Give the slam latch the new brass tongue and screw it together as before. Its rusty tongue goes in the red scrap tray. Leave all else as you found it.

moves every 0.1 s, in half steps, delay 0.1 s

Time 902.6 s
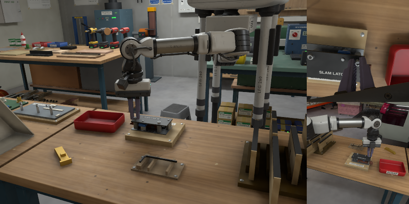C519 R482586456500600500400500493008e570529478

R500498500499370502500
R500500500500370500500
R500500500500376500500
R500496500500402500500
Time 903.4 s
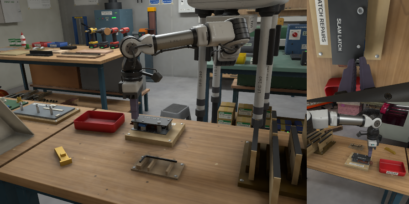C519 R482585456500600500490500401008e569521481

hold
R500480500
R498464499
R499462492500502500500
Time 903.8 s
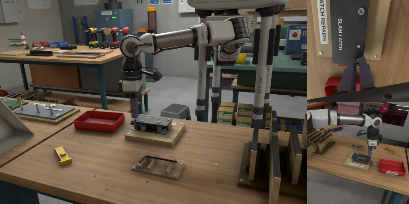C519 R482582455500600500490500400008e569519481

R501482480500504500500
R504510459500506500500
R503538444500508500500
R502558449500508500500
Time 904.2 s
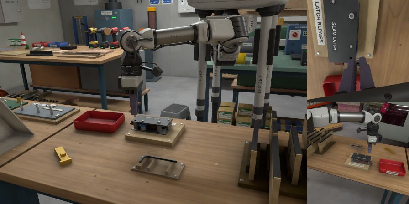C519 R483582449500600500487500401008e567522481

R502564464
R502548483
R500528494
R500512500
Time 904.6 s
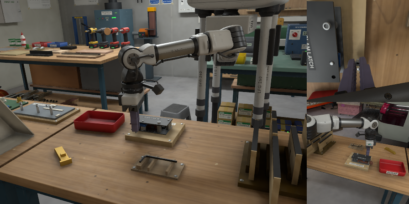C519 R483592444500600500484500401008e566527479

R500506500500500500512
hold
R500500500
hold
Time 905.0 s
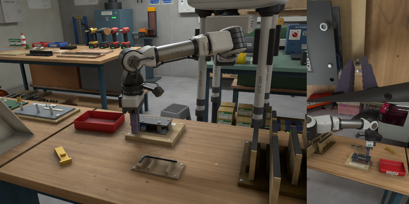C519 R483593444500600500484500401020e566528479

hold
R500500500
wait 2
R500494500500550500500
R500484500500600500500
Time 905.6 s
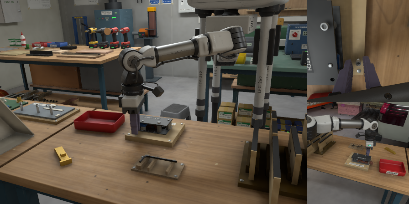C519 R483593444500600500475500403020e566528479

R502462501500628500500
R503446500500630500500
R507448501500630500500
R511466502501630498500
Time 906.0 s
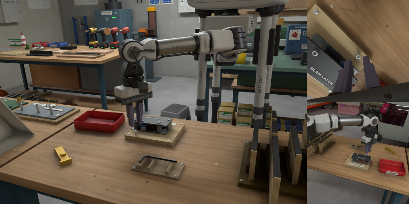C519 R483585444500600500414500449020e567528479

R516484503500630497500
R517494502500630497500
R521500503500630500500
R524502505503630500500
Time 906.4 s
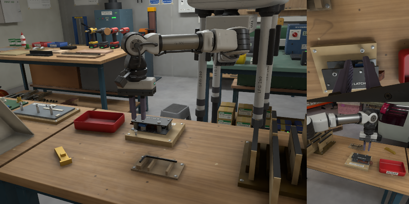C519 R486582444501600499406501534020e570528478

R530502505501630498500e535520490
R532500506501630498500
R534500506500630500500
R534500506500630500500
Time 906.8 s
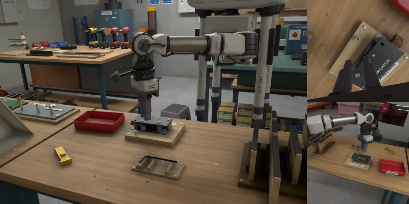C519 R493582446500600500479500598020e578532476

R533500505501630498500
R529500504501630498500
R524502505501630498500
R520500504501630498500
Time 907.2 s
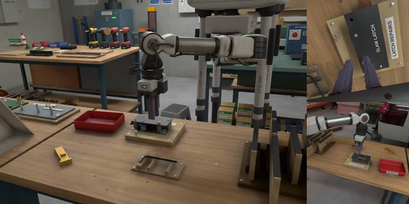C519 R499582447500600500563500578020e584535475

R516500503501630498500
R511502502501630498500
R509508502500630500500
R506514500500630500500
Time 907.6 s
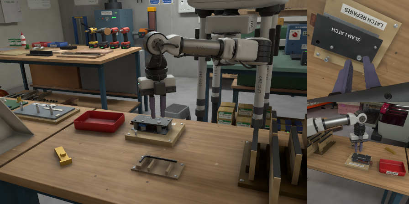C519 R502582448500600500600500500020e587537475

R503522500501630498500
R500528500501622498500
R500522500500582500500
R500510500500534500480
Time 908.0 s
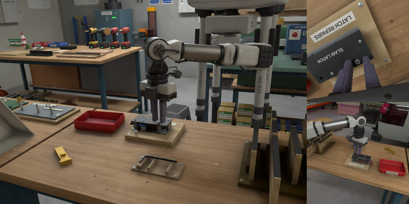C519 R502587447500600500574500432020e587541475

R500502500500506500500
hold
hold
hold
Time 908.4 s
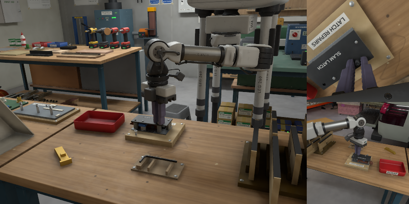C519 R502587447500600500569500427009e587542474

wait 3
R500500500500450500500
R501500498500400500500
R501500498500372500500
R501500498500370500500e502496501
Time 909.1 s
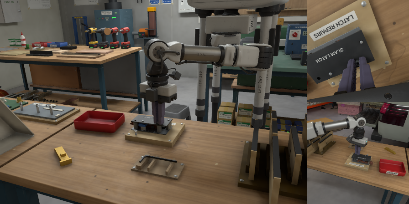C519 R502587447500600500593500462009e587540475

R501500498500370500500
R501500498499370502500
R501500498497370500500
R501500498498368499500
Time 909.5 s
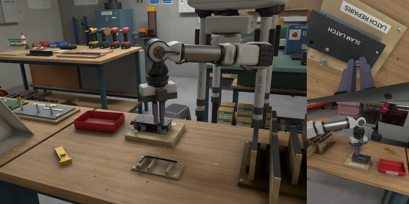C519 R502587447500600500588500548009e588539475

R500500500500368500500
R501500498499370502500
R501500498499370502500
R501500498498370499500
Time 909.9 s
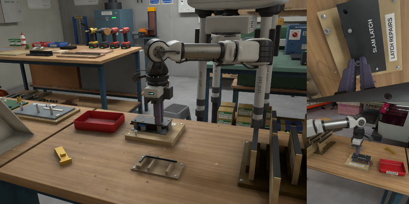C519 R502587448500600500517500599009e588536475

R501500498498370499500
R501500498498370499500
R501500498497368500500
R501498498497368500500
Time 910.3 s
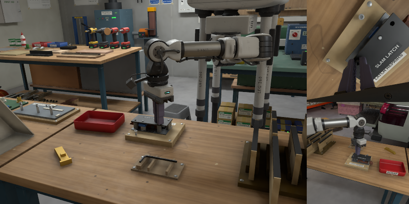C519 R502587448500600501434500575009e588532476

R501498498497370500500
R501498498497370500500e497484503
R501498498498370499500
R501498498500370500500
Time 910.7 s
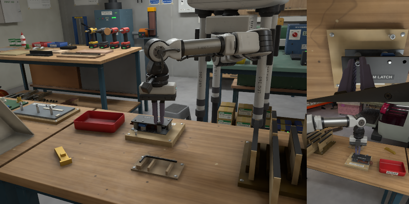C519 R502587448500600500400500506009e588530477

R501498498499370502500
R501498498497370500500
R501498498498370499500
R501498498500376500510
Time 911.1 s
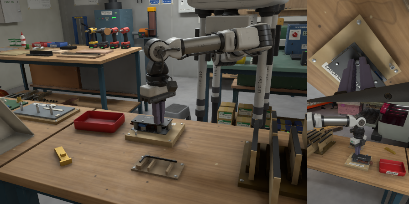C519 R502587448500600500442500419009e587524479

R501498498500418500507
hold
R501498498498494499500
hold
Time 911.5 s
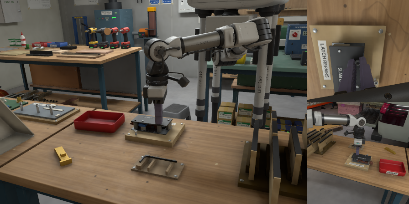C519 R502587447500600500485500401018e587522479

hold
R499502502500510500500
R500500500500550500500
R500500500500596500500
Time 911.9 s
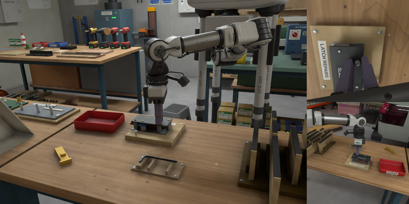C519 R502587447500600500484500401016e587522479

R500500500501624498500
R500502500501630498500
R500500500501630498500
R500500500500630500500
